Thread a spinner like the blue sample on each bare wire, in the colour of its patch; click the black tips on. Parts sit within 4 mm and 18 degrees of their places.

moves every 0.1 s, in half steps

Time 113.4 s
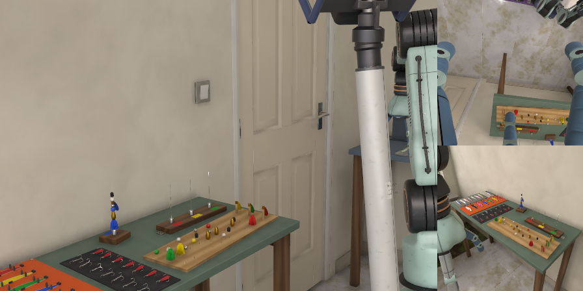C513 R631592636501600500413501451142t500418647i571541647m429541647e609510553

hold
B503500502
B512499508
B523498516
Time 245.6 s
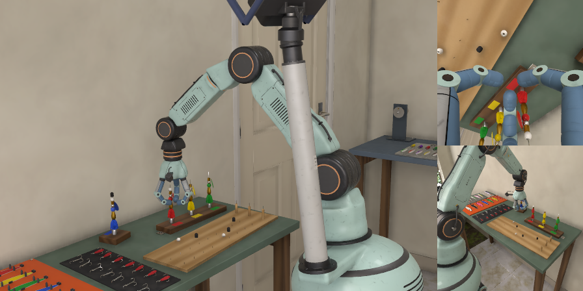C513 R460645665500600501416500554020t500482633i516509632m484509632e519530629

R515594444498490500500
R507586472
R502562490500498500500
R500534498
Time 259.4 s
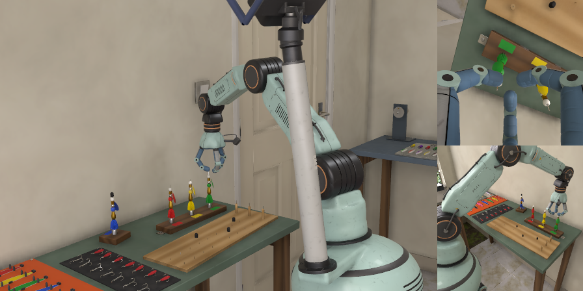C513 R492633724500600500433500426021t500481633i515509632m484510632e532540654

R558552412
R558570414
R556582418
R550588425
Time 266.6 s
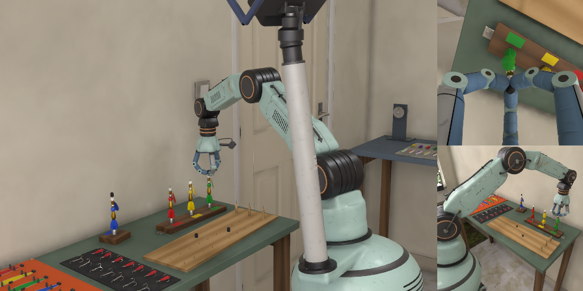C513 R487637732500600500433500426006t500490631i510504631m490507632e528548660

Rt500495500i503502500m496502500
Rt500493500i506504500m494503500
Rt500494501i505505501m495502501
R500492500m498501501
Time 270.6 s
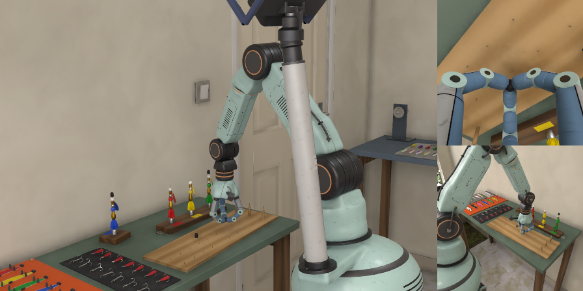C513 R499661679500600500405500531006t500489632i510506631m490505632e531528639

R446414561
R440414568
R438418570
R434420574
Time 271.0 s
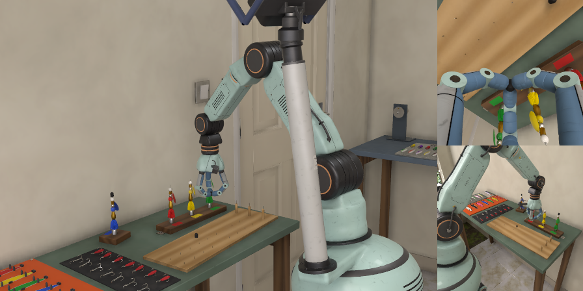C513 R487642693500600500405500531006t500489632i510506632m490506632e531528639

R434428576
R434450574
R438472570
R455496549
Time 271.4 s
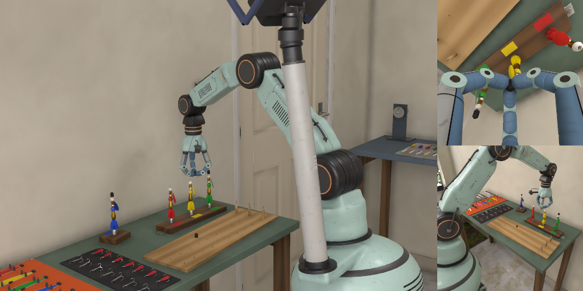C513 R473630709501600500405501532006t500489632i510506632m490506632e525537646

R475514527
R490514510
hold
hold
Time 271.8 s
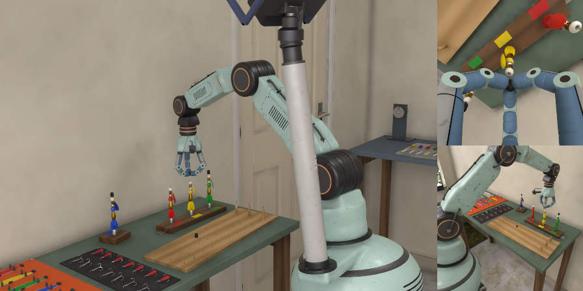C513 R470632713500600500405500532006t500489632i510506632m490506632e523542649

R502504500
R502510500
R500512500
R500510500
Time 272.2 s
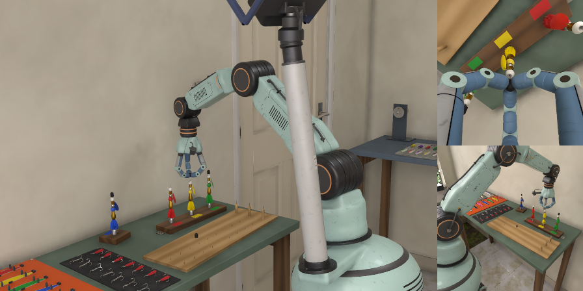C513 R470634713500600500405500532006t500489632i510506632m490506632e523542649

R500510500
R500510500
R500506500
hold
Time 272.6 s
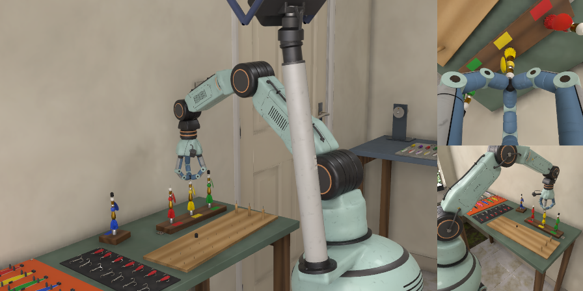C513 R470636713500600500405500532006t500489632i510506632m490506632e522543650

hold
R500502500t500505497i493496496m507496495
R500506500t500509494i488493491m513492490
R500512500t500513491i484491486m517490485
R500516500i484491486
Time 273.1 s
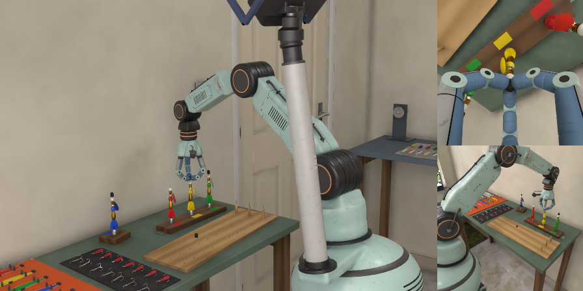C513 R470637713500600500405500532005t500490631i510505631m490505631e522543650

R500522500
R500522500i484491488m516490487
R500520500t500511493i485491489m515490488
hold
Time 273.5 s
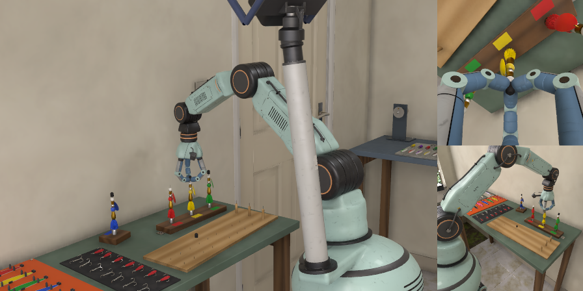C513 R470638713500600500405500532003t500490630i508506629m492505629e522543650

R500510500
R500502500
R500496500
R500492500i485490488
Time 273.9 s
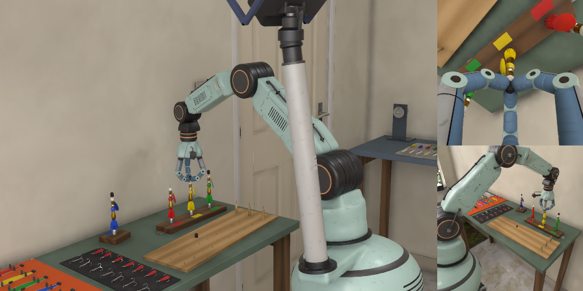C513 R470637713500600500405500532004t500490631i508506630m491505630e522543650

hold
Rt500512490i485490486m516491486
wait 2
R500498500t500506496i492494494m509495494
R500500500t500500501i499500500m500499500
Rt500498500i501501500m498501500
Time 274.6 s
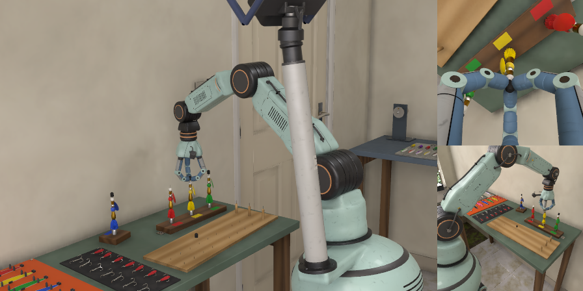C513 R470637713500600500405500532006t500489632i509506631m490506631e522543650

Rt500496500i503502500m497502500
Rt500494500i505503500m495503500
Rt500494501i506503501m494503501
Ri504502501m496502501
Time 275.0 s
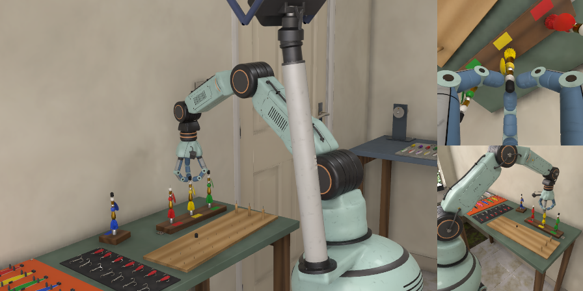C513 R470637713500600500405500532019t500482632i514509632m485509632e522543650

R500492500t500499500i502500501
R500480500
R502460490500498500500
R503446476500496500500
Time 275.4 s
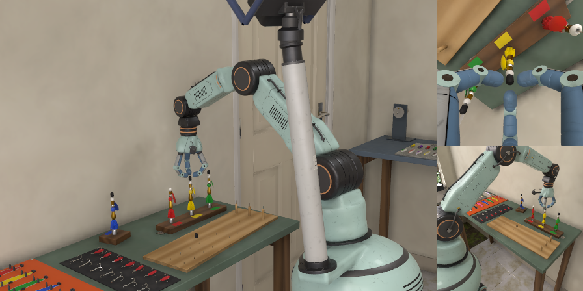C513 R470631711500600500405500531020t500482632i516509633m484509632e523541649

R509460444500490500500
R512492412500486500500
R513526396500484500500
R513552394500484500500
